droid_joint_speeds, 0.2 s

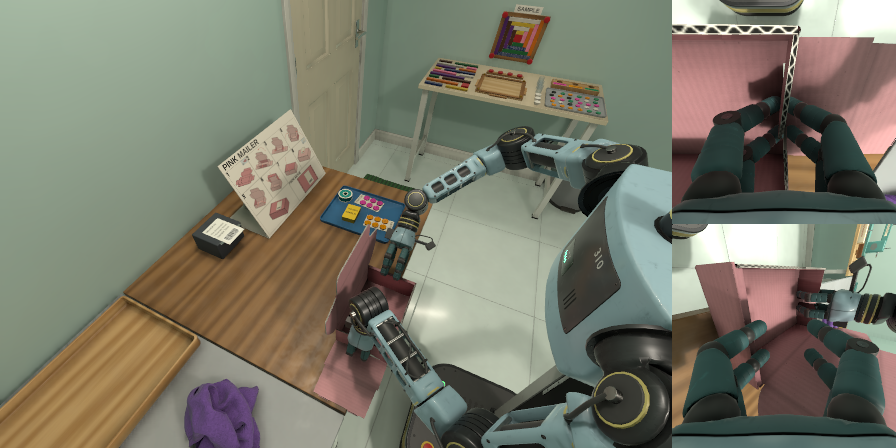R joints 56 54 -91 91 135 -40 -93, 431 -99 861, 0 82 -57, 0 57 82, 41, tips 19 -25 130, 19 32 131, -19 32 131, -19 -25 130. L joints 18 9 -34 87 17 -96 -57, 433 105 778, 0 0 -100, 1 100 0, 0, tips 18 5 130, 19 -9 130, -19 -5 130, -19 9 130. Torso joints 755. Base. Camera 343 461 1636, 29 -62 -72, -90 -43 0

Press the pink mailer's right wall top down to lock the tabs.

[0.36, 0.12, -0.23, 0.34, -0.37, 0.13, 0.60, 0.10, 0.000, -0.040, -0.016, 0.000, 0.008, 0.000, 0.000, 0.008, 0.000, 0.000, -0.045, -0.021, 0.01, -0.01, 0.00, -0.01, 0.00, -0.01, 0.01, 0.97, -0.001, 0.041, 0.013, 0.000, -0.056, 0.021, 0.000, -0.056, 0.021, 0.000, 0.056, 0.021, -0.001, 0.000, 0.001, 0.01]
